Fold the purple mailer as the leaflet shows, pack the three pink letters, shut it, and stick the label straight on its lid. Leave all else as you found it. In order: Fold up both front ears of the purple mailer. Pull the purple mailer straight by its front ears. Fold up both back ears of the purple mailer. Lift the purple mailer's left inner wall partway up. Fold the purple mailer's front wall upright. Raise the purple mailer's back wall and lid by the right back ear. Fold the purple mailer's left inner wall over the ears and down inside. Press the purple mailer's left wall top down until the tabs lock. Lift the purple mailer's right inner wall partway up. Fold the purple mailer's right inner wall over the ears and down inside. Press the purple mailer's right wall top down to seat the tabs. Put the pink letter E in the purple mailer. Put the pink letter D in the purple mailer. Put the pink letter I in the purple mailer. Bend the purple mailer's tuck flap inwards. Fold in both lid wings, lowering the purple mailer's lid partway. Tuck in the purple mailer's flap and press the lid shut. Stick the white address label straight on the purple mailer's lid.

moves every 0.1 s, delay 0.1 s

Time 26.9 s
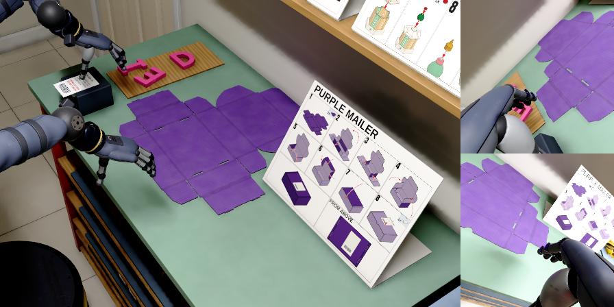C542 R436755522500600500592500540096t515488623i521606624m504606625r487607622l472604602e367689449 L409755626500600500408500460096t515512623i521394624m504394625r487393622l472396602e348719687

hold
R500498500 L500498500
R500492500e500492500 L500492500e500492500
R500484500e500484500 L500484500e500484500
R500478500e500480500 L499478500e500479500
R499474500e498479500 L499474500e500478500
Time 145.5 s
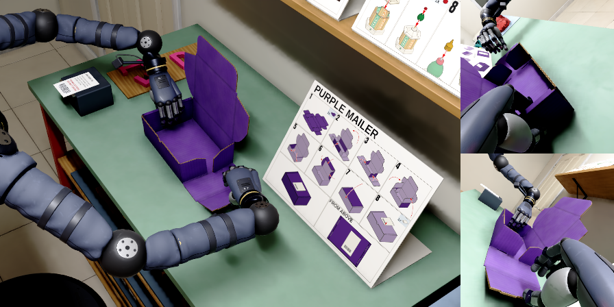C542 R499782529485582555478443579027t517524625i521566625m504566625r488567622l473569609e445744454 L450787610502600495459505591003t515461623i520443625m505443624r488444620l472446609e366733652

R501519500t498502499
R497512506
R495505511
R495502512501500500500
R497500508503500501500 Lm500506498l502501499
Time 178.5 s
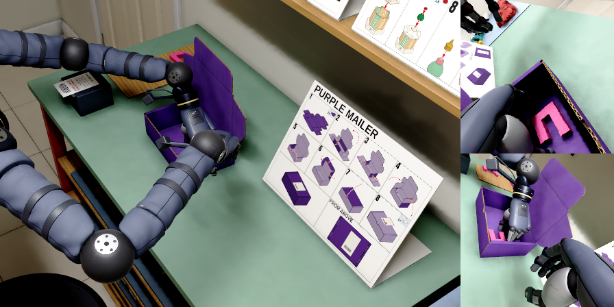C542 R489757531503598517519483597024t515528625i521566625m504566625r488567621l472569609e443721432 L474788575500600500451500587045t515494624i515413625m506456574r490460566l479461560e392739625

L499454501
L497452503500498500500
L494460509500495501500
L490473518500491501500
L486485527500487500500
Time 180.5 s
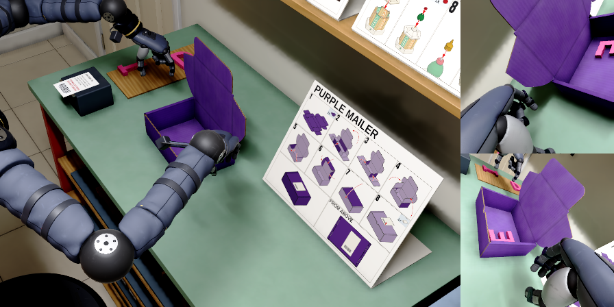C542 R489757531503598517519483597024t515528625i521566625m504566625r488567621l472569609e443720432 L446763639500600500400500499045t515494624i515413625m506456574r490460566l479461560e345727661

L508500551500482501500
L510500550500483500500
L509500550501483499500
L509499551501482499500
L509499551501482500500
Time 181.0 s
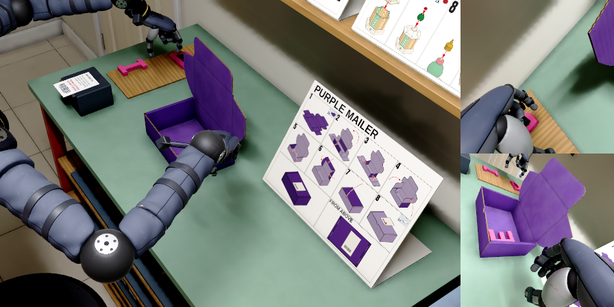C542 R489757531503598517519483597024t515528625i521566625m504566625r488567621l472569609e443720432 L451763670500600500407500463045t515494624i515413625m506456574r490460566l479461560e348726661

L510500551501483500500
L510500551501483500500e521493496
L509500550501482500500
L507499540501486500500
L504499520501493500500
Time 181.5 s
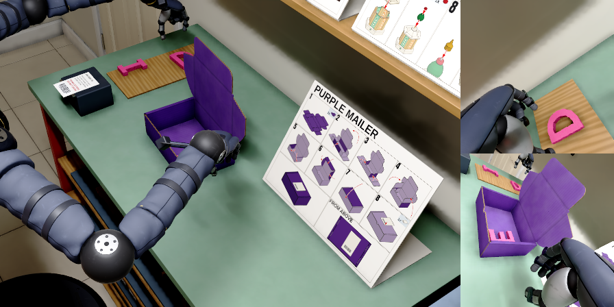C542 R489757531503599517519483597024t515528625i521566625m504566625r488567621l472569609e443721432 L455763695500600499422499437045t515494624i515413625m506456574r490460566l479461560e358723659

hold
hold
hold
hold
hold
L501501499
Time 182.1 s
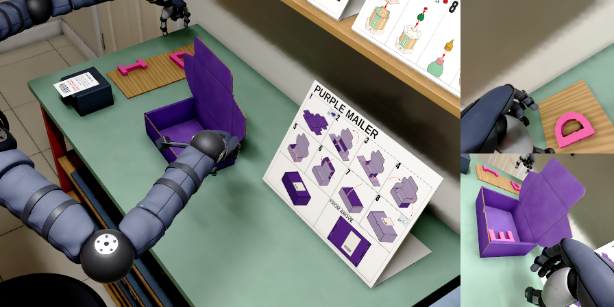C542 R489757531503599517519483597024t515528625i521566625m504566625r488567621l472569609e443721432 L456763698500600500424500435045t515494624i515413625m506456574r490460566l479461560e361722658

hold
L501500500
hold
hold
L507521496t500503500i500497500
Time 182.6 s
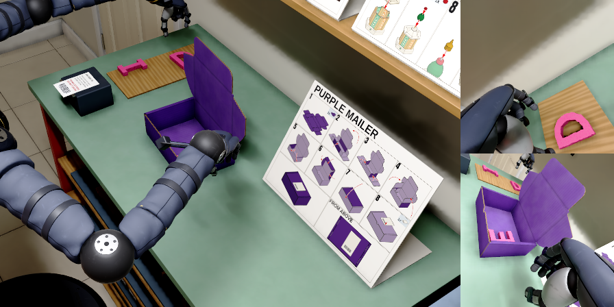C542 R489757531503598517519483597024t515528625i521566625m504566625r488567621l472569609e443721432 L456763698499600500424500435045t515494624i515413625m506456574r490460566l479461560e361722657

L513541492t500507500i500493500
L513546493500501500500
L509539496
L503533497
L500527499
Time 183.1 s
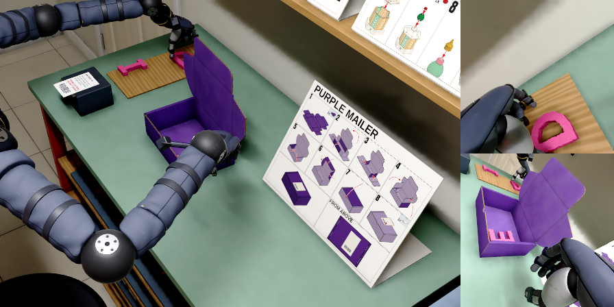C542 R489757531503599517519483597024t515528625i521566625m504566625r488567621l472569609e443721432 L461785695499600500424500435055t515501624i515406625m506456574r490460566l479461560e367731652

L499516500
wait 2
L500500500
hold
Lt500495500i500504500
Lt500487500i500512500
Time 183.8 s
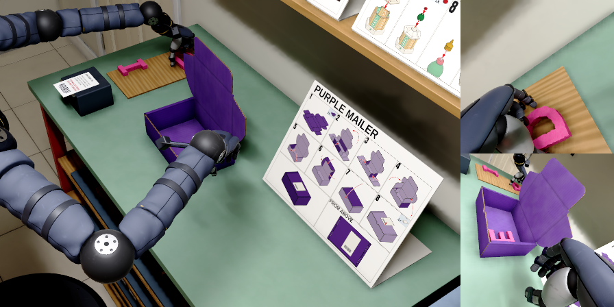C542 R489757531503598517519483597024t515528625i521566625m504566625r488567621l472569609e443721432 L461789695500600500424500435055t515501624i515406625m506456574r490460566l479461560e368733651

Li500512500
Lt500488500i500512500
Lt500494500i501506500
Lt501477497i502523497m500500498r500500498l500500498
Lt503462491i504538491m500500497r500500497
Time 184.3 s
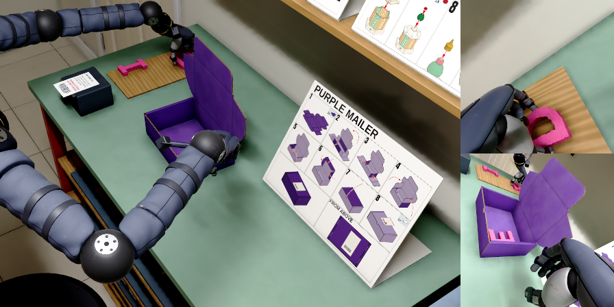C542 R489757531503598517519483597024t515528625i521566625m504566625r488567621l472569609e443721432 L461789695500600500424500435039t515490624i515416625m506456574r490460566l479461560e368733651

Lt504456488i505543487m500500497r500500497l501500497
Lt504455487i506545486m500500497r500500497
Li506545485m500500497r500500497l501499497
Lm500500497r500500497
Lm500500497r500500497l500500498
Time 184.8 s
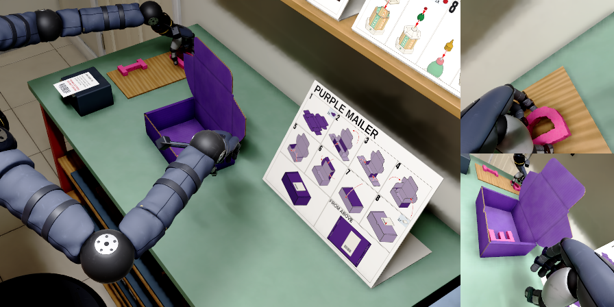C542 R489757531503598517519483597024t515528625i521566625m504566625r488567621l472569609e443721432 L461789695500600500424500435035t516487624i513418625m506456569r490460561l479460555e368733651

Lt503456486m500500497r500499497l500500498
Lt502457486i507544486m500500497l500500498
Lt502458487i507543487m500500497r500499498l500499498
hold
L499499500t508458487i494545484m500499498r500499499l500499499
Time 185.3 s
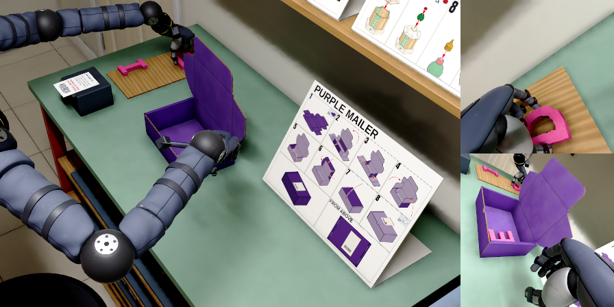C542 R489757531503598517519483597024t515528625i521566625m504566625r488567621l472569609e443721432 L461789695500600500424500435034t511486624i527418626m506456564r490459557l478460552e368733651

Lt516459487i486544483l500499499
Lt520460488r499499499
Lt515459487i503545486r499499499
Lt504460488i507541489
L500493500t497464491i505537491
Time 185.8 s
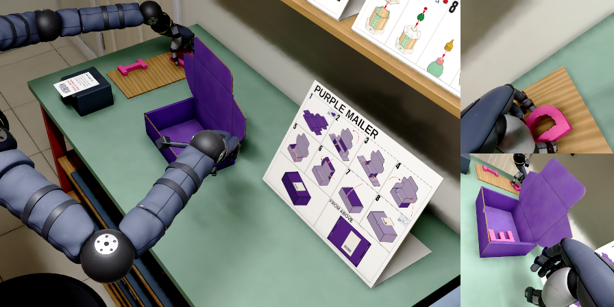C542 R489757531503598517519483597024t515528625i521566625m504566625r488567621l472569609e443721432 L461789695500600500424500435035t524487624i516418625m506455562r490457556l478458551e367733651

L500481500t496464490
L500467500e496484508
L500455499t498465491
L497456492500501500500
L494465481499502500500t497465491
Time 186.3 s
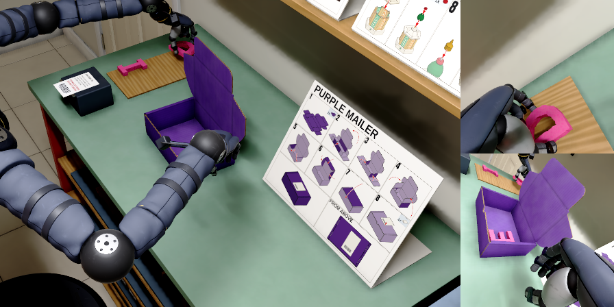C542 R489757531503599517519483597024t515528625i521566625m504566625r488567621l472569609e443721432 L461775695500600501424500435035t521487624i513418625m506455562r490457556l478458551e366727654

L491478470499504500500
L489489459500505500500
L487497451500506501500
L486499449499506501500t499464490i506539490
L486500448499506500500e484503504
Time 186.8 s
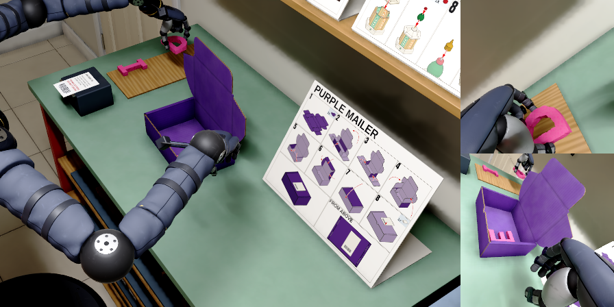C542 R489757531503599517519483597024t515528625i521566625m504566625r488567621l472569609e443721432 L456764677500600501419501441036t518487624i513418625m506455562r490457556l478458551e356726659

L486499448499507500500e487502503
L485499448499507501500t500463490e491501502
L486499448499507501500
L489500448500507501500
L494501448500507501500
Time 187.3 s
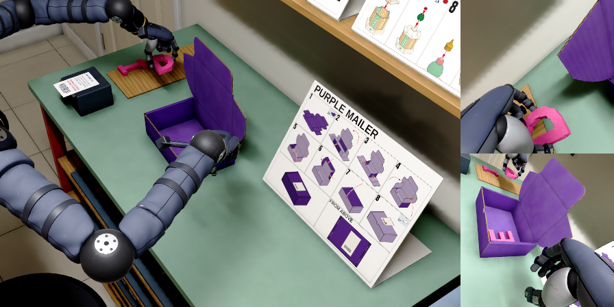C542 R489757531503598517519483597024t515528625i521566625m504566625r488567621l472569609e443720432 L448763648500600500413501452036t515487624i513418625m506455562r490457556l478458551e350727660

L501500450499507500500
L509501451499508500500
L517501452500508501500
L523501453500509501500e536503484
L526502454499509500500
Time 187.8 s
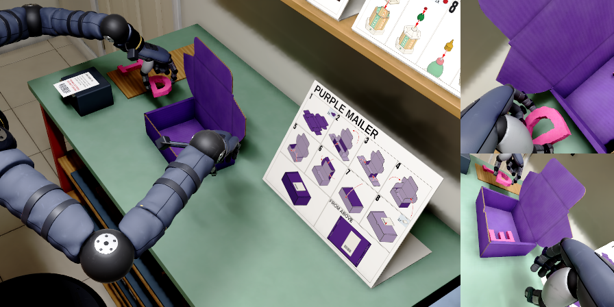C542 R489757531503599517519483597024t515528625i521566625m504566625r488567621l472569609e443721432 L451764618500600500406500466036t515487624i513418625m506455562r490457556l478458551e364732653

L526502454499509500500
L525503456500509500500
L523507459500508499500
L518515467500506499500t500463490
L511525480500504499500e509509487
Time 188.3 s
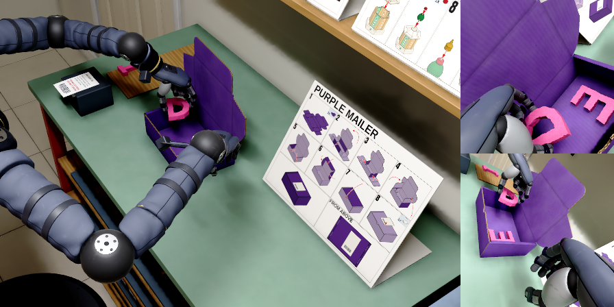C542 R489757531503599517519483597024t515528625i521566625m504566625r488567621l472569609e443721432 L465767594500600500402500482036t515487624i513418625m506455562r490457556l478458551e381735640

L504535491
L501541498
L500539500
L500531500500500500500
L499519500
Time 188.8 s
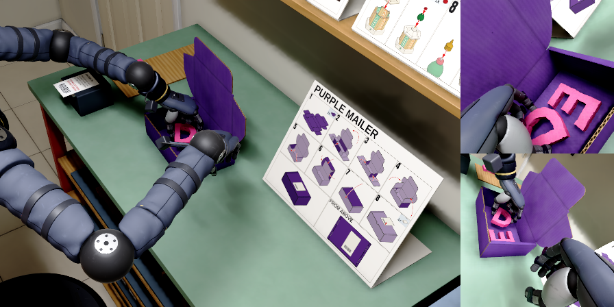C542 R489757531503599517519483597024t515528625i521566625m504566625r488567621l472569609e443720432 L467784590500600500401500484036t512487624i513418625m506455562r490457556l478458551e380742637

L499508500
hold
hold
Lt504463491
Lt502481497i504521497
Lt500499500i500500501
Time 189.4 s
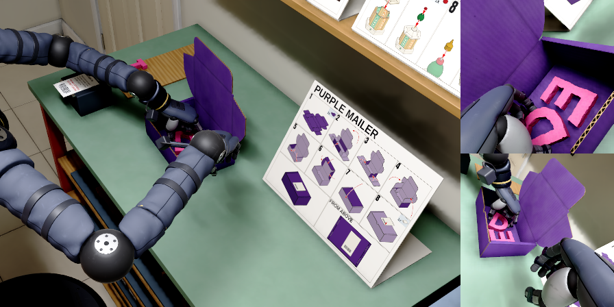C542 R489757531503598517519483597024t515528625i521566625m504566625r488567621l472569609e443720432 L467789590500600500401500484036t512487624i513418625m506455562r490457556l478458551e379744637

Lt500501500i500498500
Lt500502500i499498500
Lt500502500i500498500
Lt501509500i500494500m500501503r500501502l500501501
Lt502514500i501486500m500501507r501503503l500500503
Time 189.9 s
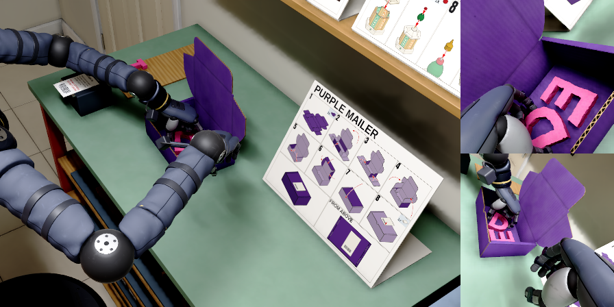C542 R489757531503598517519483597024t515528625i521566625m504566625r488567621l472569609e443720432 L467789590500600500401500484042t512491624i513413625m506455562r490457556l478458551e379744637

Lt502510500i501491500m500502507r500502506l500501503
Lt502503500i502499500m500500506r500501504l501502506
Lm500500505
Lr500500502l500500503
Lm500500502r500500502l500500502
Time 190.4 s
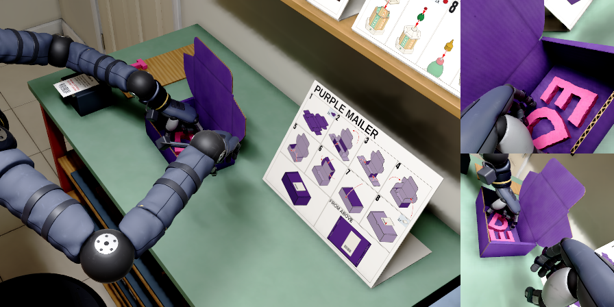C542 R489757531503598517519483597024t515528625i521566625m504566625r488567621l472569609e443720432 L467789590500600500401500484056t515502624i515405626m506457572r490460562l478461557e379744637

Lm500500501r500500502
Lr500500502
Lr500500502l501500501
Lr500500502
hold
L500488500
L500467500e506484506
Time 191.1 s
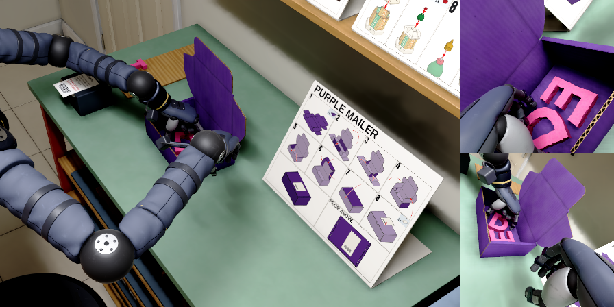C542 R489757531503599517519483597024t515528625i521566625m504566625r488567621l472569609e443720432 L467787590500600500401500484056t515502624i515406626m506457574r490460566l479461560e379743637

L499454501e508478508
L498452504500501500500e506479508
L494461511500503500500e498482512
L488473522500506500500e486484520
L482485533500510501500
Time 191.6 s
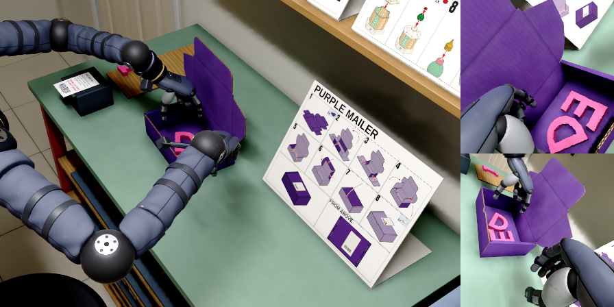C542 R489757531503598517519483597024t515528625i521566625m504566625r488567621l472569609e443721432 L464766595500600500401500489056t515502624i515405626m506457574r490460566l479461560e378733644

L478493540500512501500
L475498544500513500500
L475499544499513500500
L475498544499513500500
L476498544500513500500
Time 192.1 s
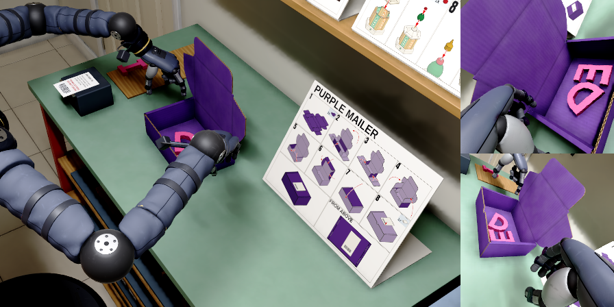C542 R489757531503598517519483597024t515528625i521566625m504566625r488567621l472569609e443721432 L451764619500600500401500513056t515502624i515406626m506457574r490460566l479461560e356729658

L477499545500513500500
L478500546500513501500
L480499547500513500500
L481499547500513500500
L482500547500513500500
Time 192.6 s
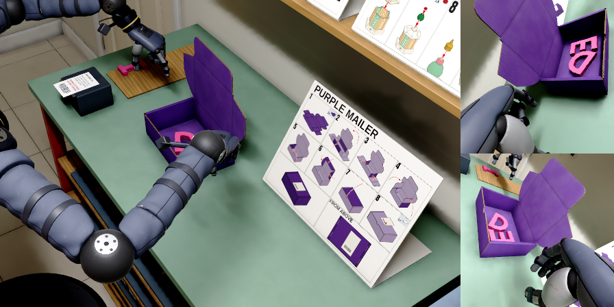C542 R489757531503598517519483597024t515528625i521566625m504566625r488567621l472569609e443721432 L440763644500600500407500537056t515502624i515406626m506457574r490460566l479461560e340725663

L483501547500513500500e491492503
L483501548500513501500e497493502
L483500548501513500500
L483500547501513500500
L483500548500513501500
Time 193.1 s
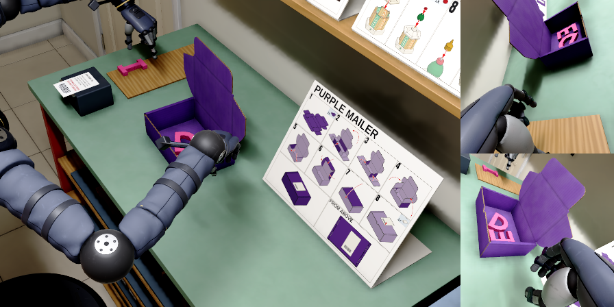C542 R489757531503598517519483597024t515528625i521566625m504566625r488567621l472569609e443721432 L431763668500600500418500557056t515502624i515406626m506457574r490460566l479461560e337722663

L484500548500513500500
L484500548501513500500
L487500536501510501500
L494500516
hold
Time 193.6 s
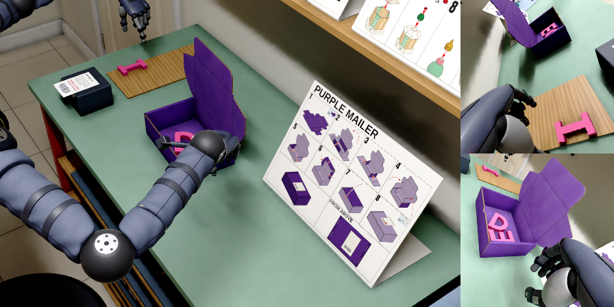C542 R489757531503599517519483597024t515528625i521566625m504566625r488567621l472569609e443721432 L423763691500600499431501572056t515502624i515406626m506457574r490460566l479461560e348720662

hold
L498507496501501500500t500496500i500503500
L496515494500503500500t500488500i500511500
L496519493500503500500t500488500i500511500
L497518492500503500500t500489500i500511500
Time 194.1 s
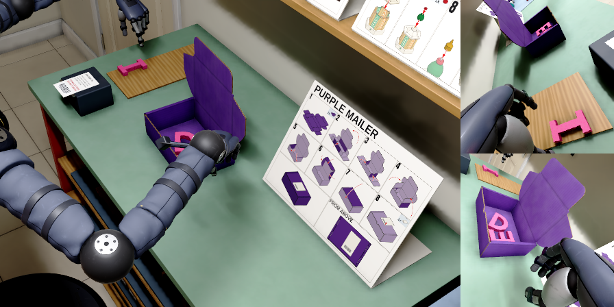C542 R489757531503598517519483597024t515528625i521566625m504566625r488567621l472569609e443721432 L422768689500600500433500575044t515494624i515413626m506457574r490460566l479461560e348721662

L496518491500503500500t500489500i500511500
L496518492500502500500t500490500i500511500
L497517494500502500500t500492500i500506500
L497517494500502500500t500498500i500504500e496503500
L498515496t500498500
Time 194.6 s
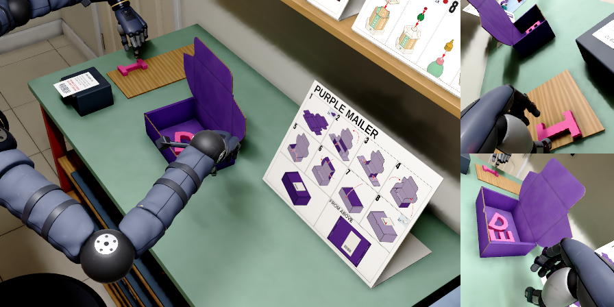C542 R489757531503598517519483597024t515528625i521566625m504566625r488567621l472569609e443721432 L420777685500600500437500578022t515479624i515427626m506457574r490460566l479461560e345726661

L499511498t501496499i501507499r500500499l500500499
L500510499t500498500i500501500r500500501
L500511500i500499500r500500501
L500511500500501500500
L500511500
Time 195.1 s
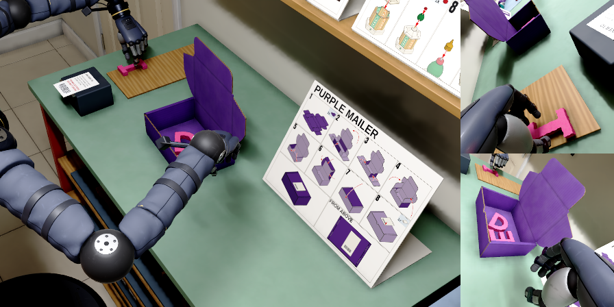C542 R489757531503598517519483597024t515528625i521566625m504566625r488567621l472569609e443721432 L420784684500600500437500578019t515477624i515430626m506457574r490460566l479461559e344728661

L499510500
L500509500
L500506500
hold
hold
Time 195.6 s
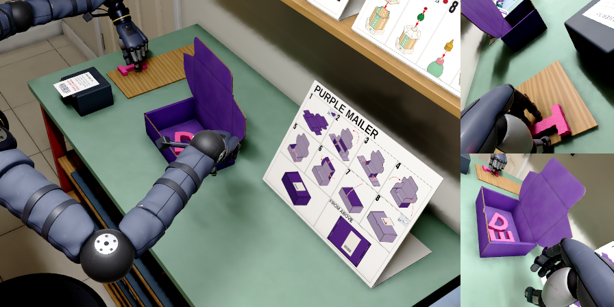C542 R489757531503599517519483597024t515528625i521566625m504566625r488567621l472569609e443721432 L420789684500600500438500578020t515477624i515429626m506457574r490460567l479461559e346730660

hold
Lt500495500i500505500
hold
Lt500495500i500505500
Lt500495500i500506500
Lt500495500
Lt500496500i500506500
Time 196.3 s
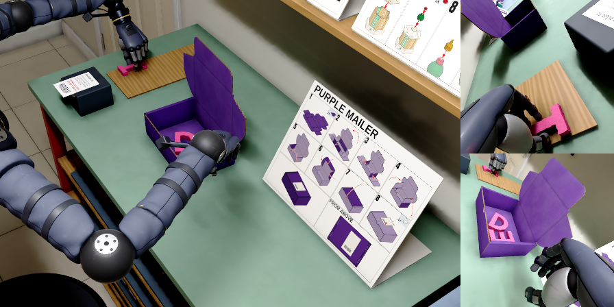C542 R489757531503599517519483597024t515528625i521566625m504566625r488567621l472569609e443721432 L420789684500600500438500578010t515471625i516435626m506457574r490460567l479461559e346730660

Lt500495500i500506500
Lt500499500i500503500
Lt502484495i503516494m500500499r500500498
Lt504469486i506530485m500500497r500500497l500500497
Lt505459477i508538476r500500497l501500497
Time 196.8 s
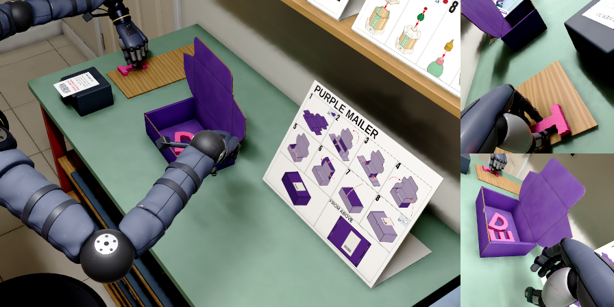C542 R489757531503598517519483597024t515528625i521566625m504566625r488567621l472569609e443721432 L420789684500600500438500578004t515468625i516441626m506457574r490460566l479461559e346730660

Lt505460478m500500497r500500497
Lt505460478i508539476m500500497r500500497l501499498
Lm500500497r500500497l501499498
Lm500500497r500500497l500500498
Lm500500497r500500497l500500498
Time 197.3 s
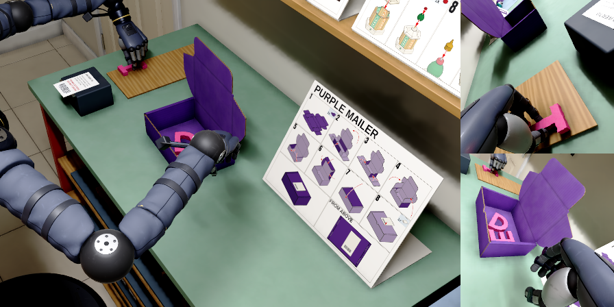C542 R489757531503598517519483597024t515528625i521566625m504566625r488567621l472569609e443721432 L420789684500600500438500578001t515465624i516441625m506456569r490460561l479460555e346730660

hold
L500493500m500500497r500499498l500499498
L500481500
L500466499
L501454498500499500500m500499498r500499499l500499499
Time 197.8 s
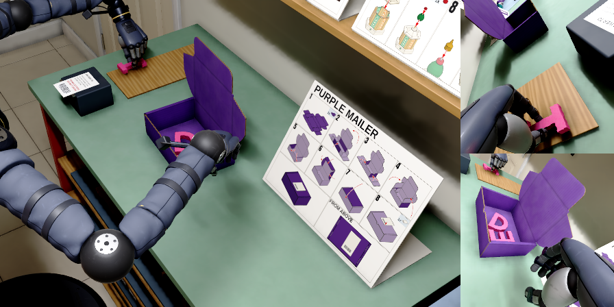C542 R489757531503599517519483597024t515528625i521566625m504566625r488567621l472569609e443721432 L420785685500600500438500578001t515464624i516441625m507456565r490460558l478459552e345729661

L503456493500496500500
L507466485500492500500
L511479477500488500500r499499499e484493504
L513490471500485500500e483496503
L515496466499483500500e484499501
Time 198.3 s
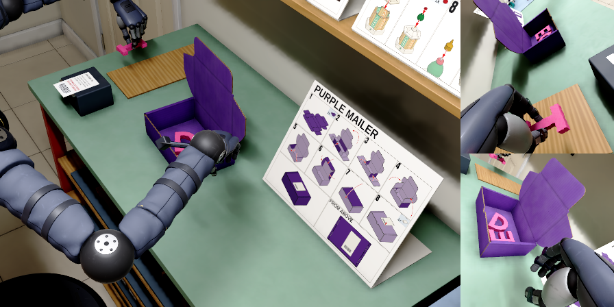C542 R489757531503599517519483597024t515528625i521566625m504566625r488567621l472569609e443721432 L423766678500600501429499571001t515464624i516441625m507455563r490458557l478458551e338723663

L516498464499482500500
L517499463499481499500
L517499463500481499500
L517499463500481500500
L517498463499481500500
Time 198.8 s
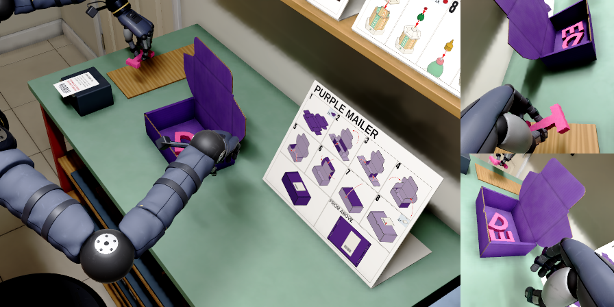C542 R489757531503599517519483597024t515528625i521566625m504566625r488567621l472569609e443720432 L432764659500600501410499543001t515464624i516441625m507455563r490458556l478458551e333722664

L517498463499480499500
L517499463500480500500
L518499464500481500500
L519499464500481500500
L519500464500481500500e531506493
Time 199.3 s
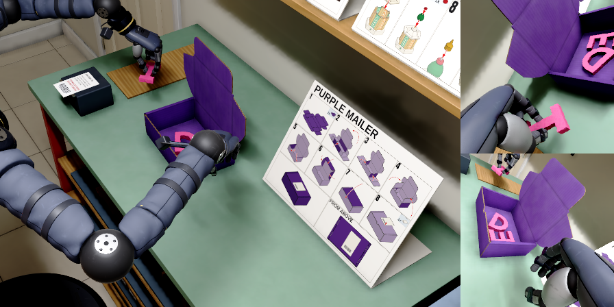C542 R489757531503599517519483597024t515528625i521566625m504566625r488567621l472569609e443720432 L441764638500600500400500507001t515464624i516441625m507455563r490458556l478458551e341725662

L519500465500481500500
L520500466500480500500
L521501465500480500500
L521501465500481500500
L521501466500481500500
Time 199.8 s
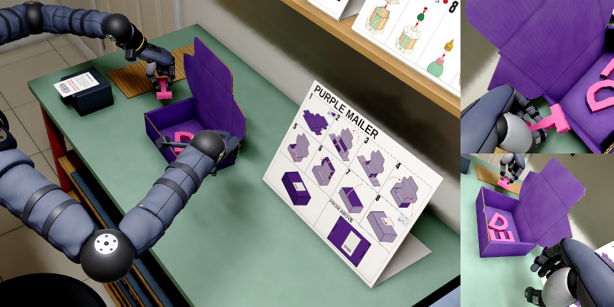C542 R489757531503599517519483597024t515528625i521566625m504566625r488567621l472569609e443721432 L452764619500600500404500471001t515464624i516441625m507455563r490458556l478458551e361730655

L521501466500481500500t507462479i509540475r500499499
L521501465501481500500
L521502466501482500500e540501465
L520503467500482500500e536500464
L517508472500484500500
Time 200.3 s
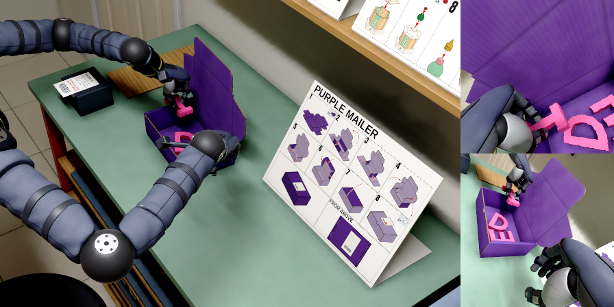C542 R489757531503599517519483597024t515528625i521566625m504566625r488567621l472569609e443721432 L465765598500600500423500436001t517465624i516442625m507455563r490457556l478458551e389733634

L513517478500488500500
L508528486500493500500
L504537494500497499500
L501538499
L499531501500500500500t503462479e495511498
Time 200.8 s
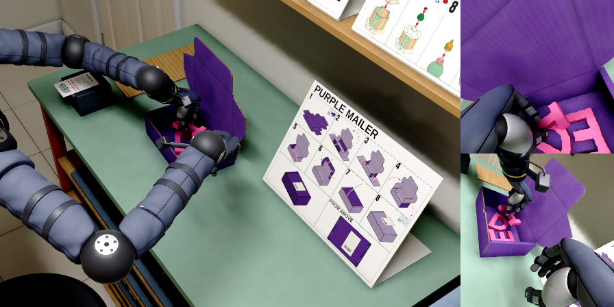C542 R489757531503598517519483597024t515528625i521566625m504566625r488567621l472569609e443721432 L470779589500600500435500424001t518465624i516442625m507455563r490457556l478458551e392740623

L499520500
L500508500
hold
hold
Lt502470486i507532483
Lt500489497i502512496
